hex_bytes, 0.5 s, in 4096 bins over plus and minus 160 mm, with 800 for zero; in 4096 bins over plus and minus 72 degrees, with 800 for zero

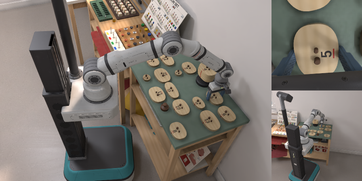R 493 1142 944, 1 100 0, -95 1 -30, 81. Base. Camera 1156, 1 76 65, 100 -1 0

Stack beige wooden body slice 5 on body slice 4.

8037FE4A17FF7FF7F25CF800800800
